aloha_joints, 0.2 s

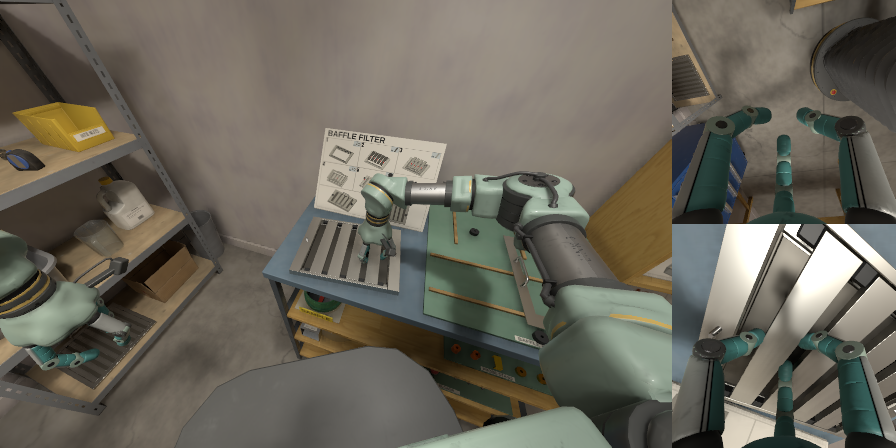R joints 86 37 -102 93 -123 91 143, 527 -207 881, 1 -2 -100, 39 92 -1, 40, tips 0 -33 147, 21 14 145, -21 14 145. L joints 112 78 -108 133 -120 108 -80, 332 362 1004, 1 0 -100, -17 -99 0, 34, tips 0 25 147, 22 -12 146, -21 -13 147. Torso joints 391. Base. Camera 107 -14 1431, 72 -13 -68, -18 -98 0
[1.949, 1.367, -1.894, 2.324, -2.091, 1.881, -1.400, 0.24, 0.000, 0.025, 0.147, 0.022, -0.012, 0.146, -0.021, -0.013, 0.147, 1.501, 0.646, -1.776, 1.630, -2.143, 1.594, 2.503, 0.28, 0.000, -0.033, 0.147, 0.021, 0.014, 0.145, -0.021, 0.014, 0.145, 0.391, 0.000, 0.000, 0.000]

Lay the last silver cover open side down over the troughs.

[1.949, 1.366, -1.894, 2.323, -2.091, 1.881, -1.400, 0.26, 0.000, 0.025, 0.147, 0.023, -0.013, 0.146, -0.023, -0.014, 0.147, 1.500, 0.647, -1.777, 1.632, -2.145, 1.591, 2.505, 0.18, 0.000, -0.030, 0.146, 0.021, 0.012, 0.145, -0.020, 0.012, 0.144, 0.391, 0.000, 0.000, 0.000]
